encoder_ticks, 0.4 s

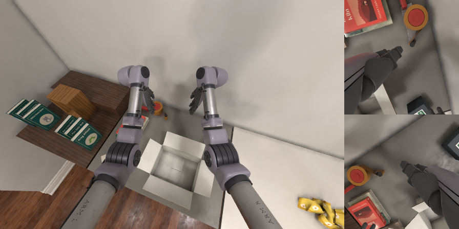R joints 55 -10 60 24 -108 107, 663 -49 356, 0 91 -40, 2 -40 -91, 29, tips 56 104 75, 30 143 97, 5 153 102, -20 145 98, -44 120 89. L joints 56 -10 58 24 -109 106, 663 46 357, -1 -91 -42, -2 -41 91, 30, tips 56 -104 74, 30 -143 97, 5 -154 102, -20 -145 97, -44 -123 85. Torso joints 571. Base. Head 0 58. Camera 229 0 900, 53 0 -85, 0 -100 0
2676,1936,2727,2326,815,3260,29,56,104,75,30,143,97,5,153,102,-20,145,98,-44,120,89,2687,1930,2711,2317,812,3251,30,56,-104,74,30,-143,97,5,-154,102,-20,-145,97,-44,-123,85,571,0,0,2048,2048,2708

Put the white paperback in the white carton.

2687,1929,2717,2327,811,3277,30,56,104,75,31,143,98,5,153,102,-20,145,98,-44,122,85,2695,1927,2702,2325,813,3266,29,56,-104,74,31,-143,97,5,-153,102,-20,-144,98,-44,-124,84,571,0,0,2048,2050,2708
